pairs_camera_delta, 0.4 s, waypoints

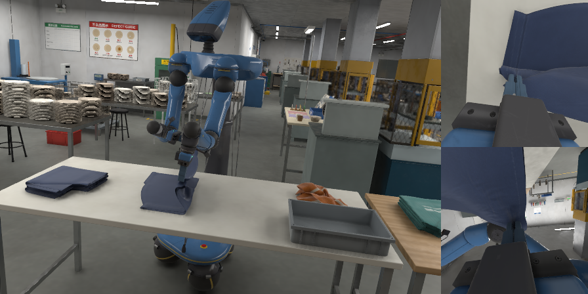R -166 -27 1895, 92 36 -13, 20 -17 97, 6. L -174 138 1541, -23 95 21, 8 -20 98, 4. Base. Camera 687, 8 -96 -25

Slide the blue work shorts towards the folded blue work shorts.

R: position x=+33 y=-24 z=-12 rotation rx=-0.1 ry=+0.1 rz=-0.1 grip=+2 | L: position x=+11 y=-7 z=-4 rotation rx=+2.7 ry=-3.7 rz=+3.8 grip=-3 | base forward=+0 left=+0 turn_left=+0.0
